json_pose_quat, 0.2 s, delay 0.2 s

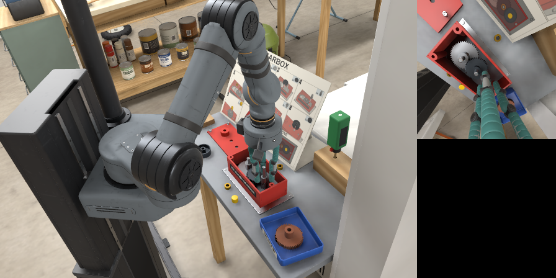R 333 198 935, 0 0 -100, 78 62 0, 32. Base. Camera 392 -555 1722, -21 74 -64, 98 17 -11
{"arm": {"position": [0.333, 0.198, 0.935], "rotation": [0.001, 0.436, 0.900, 0.000], "gripper": 0.032}, "base": [0.000, 0.000, 0.000]}

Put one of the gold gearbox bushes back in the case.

{"arm": {"position": [0.319, 0.200, 0.989], "rotation": [0.001, 0.436, 0.900, -0.001]}}
